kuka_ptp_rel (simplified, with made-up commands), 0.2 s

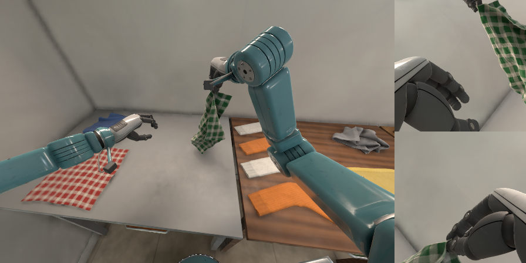R joints 66 14 -28 120 13 -108 33, 558 -131 1162, 43 2 -90, 90 5 43, 0, tips 15 43 125, 22 52 126, 4 46 125. L joints 74 59 -79 119 19 -17 57, 537 104 1022, 46 -45 -76, -54 54 -65, 26, tips 15 -27 125, 21 -67 125, 4 -67 125. Torso joints 295. Base. Head -9 43. Camera 155 -12 1356, 72 -11 -68, -15 -99 0

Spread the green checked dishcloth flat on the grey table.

R: PTP_REL {A1 -0.75, A2 -0.52, A3 0.52, A4 -1.33, A5 -0.40, A6 0.88, A7 -0.94}
R: GRIP(0.1)
L: PTP_REL {A1 -1.20, A2 -0.69, A3 0.84, A4 -1.18, A5 2.36, A6 0.32, A7 -2.57}
L: GRIP(25.4)
SET_torso({t1 17.0})
